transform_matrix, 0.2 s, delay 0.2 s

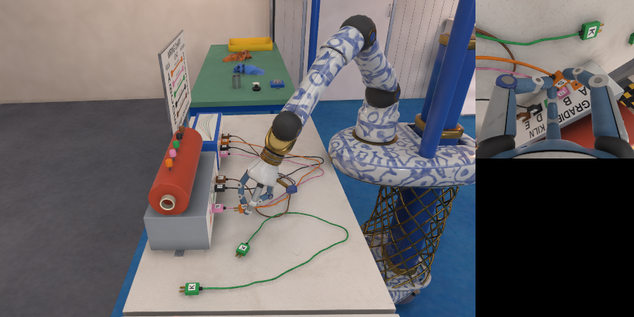R 544 384 921, 43 12 -90, 81 39 44, 17, tips 0 -12 134, 22 10 146, -14 2 144. Base. Camera 540 1116 1500, 3 -86 -50, -100 -1 -4
matrix: -0.399 0.812 0.426 0.544 0.915 0.385 0.122 0.384 -0.065 0.438 -0.896 0.921; gripper: 0.017; thumb: 0.000 -0.012 0.134; index: 0.022 0.010 0.146; middle: -0.014 0.002 0.144
base: 0.000 0.000 0.000

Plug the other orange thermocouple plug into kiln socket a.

matrix: -0.273 0.852 0.446 0.585 0.959 0.275 0.063 0.403 -0.069 0.445 -0.893 0.902; gripper: 0.002; thumb: 0.000 -0.011 0.134; index: 0.004 0.005 0.138; middle: 0.004 -0.001 0.134
